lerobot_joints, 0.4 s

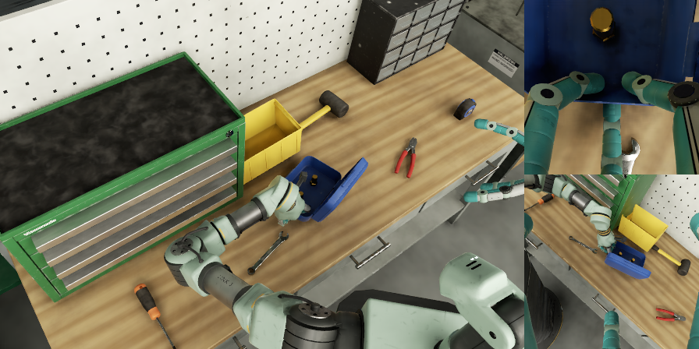R joints 96 34 -29 122 -103 100 -82, 349 -42 1358, 24 84 -49, 92 -36 -17, 142, tips 0 -82 147, 71 41 147, -71 41 147. L joints 43 52 -53 109 -151 86 -62, 525 269 828, 38 -17 -91, 6 -98 21, 19, tips 0 20 147, 14 -8 147, -14 -8 147. Torso joints 375. Camera -209 302 2010, 58 5 -81, 16 -99 5
{"right_j1.pos": 96.4, "right_j2.pos": 34.2, "right_j3.pos": -28.7, "right_j4.pos": 122.2, "right_j5.pos": -103.0, "right_j6.pos": 100.2, "right_j7.pos": -82.2, "right_grip.pos": 100, "right_thumb_x.pos": 0.0, "right_thumb_y.pos": -81.8, "right_thumb_z.pos": 146.7, "right_index_x.pos": 70.7, "right_index_y.pos": 40.8, "right_index_z.pos": 146.7, "right_middle_x.pos": -70.7, "right_middle_y.pos": 40.8, "right_middle_z.pos": 146.7, "left_j1.pos": 42.7, "left_j2.pos": 52.0, "left_j3.pos": -52.9, "left_j4.pos": 108.5, "left_j5.pos": -151.2, "left_j6.pos": 86.2, "left_j7.pos": -62.2, "left_grip.pos": 13, "left_thumb_x.pos": 0.0, "left_thumb_y.pos": 19.7, "left_thumb_z.pos": 146.8, "left_index_x.pos": 14.0, "left_index_y.pos": -8.3, "left_index_z.pos": 146.9, "left_middle_x.pos": -14.2, "left_middle_y.pos": -7.9, "left_middle_z.pos": 146.9, "t1.pos": 375.2}

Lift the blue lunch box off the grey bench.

{"right_j1.pos": 96.4, "right_j2.pos": 34.2, "right_j3.pos": -28.7, "right_j4.pos": 122.2, "right_j5.pos": -103.0, "right_j6.pos": 100.2, "right_j7.pos": -82.2, "right_grip.pos": 100, "right_thumb_x.pos": 0.0, "right_thumb_y.pos": -81.8, "right_thumb_z.pos": 146.7, "right_index_x.pos": 70.7, "right_index_y.pos": 40.8, "right_index_z.pos": 146.8, "right_middle_x.pos": -70.7, "right_middle_y.pos": 40.8, "right_middle_z.pos": 146.8, "left_j1.pos": 42.3, "left_j2.pos": 52.3, "left_j3.pos": -52.8, "left_j4.pos": 108.9, "left_j5.pos": -151.2, "left_j6.pos": 85.9, "left_j7.pos": -61.9, "left_grip.pos": 0, "left_thumb_x.pos": 0.0, "left_thumb_y.pos": 11.0, "left_thumb_z.pos": 146.9, "left_index_x.pos": 6.4, "left_index_y.pos": -3.6, "left_index_z.pos": 146.9, "left_middle_x.pos": -6.3, "left_middle_y.pos": -3.3, "left_middle_z.pos": 147.0, "t1.pos": 375.2}
